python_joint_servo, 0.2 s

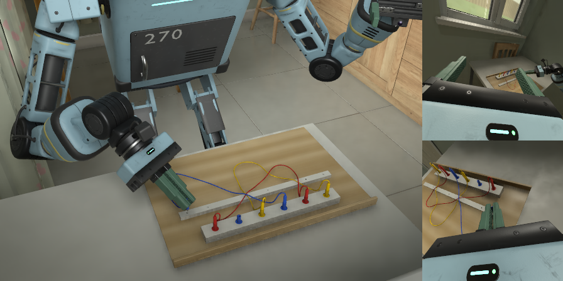R joints 48 26 -21 126 -147 72 5, 534 -137 805, 66 46 -59, 57 -82 -1, 4. L joints 35 30 46 134 -88 75 -20, 437 369 1023, 81 -59 -7, -59 -81 2, 110. Torso joints 322. Camera 1063 -271 1354, -75 26 -61, 35 94 -2
right.servo_j([0.834, 0.460, -0.375, 2.204, -2.567, 1.258, 0.086])
right.gripper.move(0.004)
left.servo_j([0.614, 0.517, 0.796, 2.339, -1.539, 1.314, -0.353])
left.gripper.move(0.110)
torso.move(0.322)

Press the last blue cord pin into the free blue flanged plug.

right.servo_j([0.901, 0.446, -0.380, 2.213, -2.545, 1.323, 0.106])
right.gripper.move(0.000)
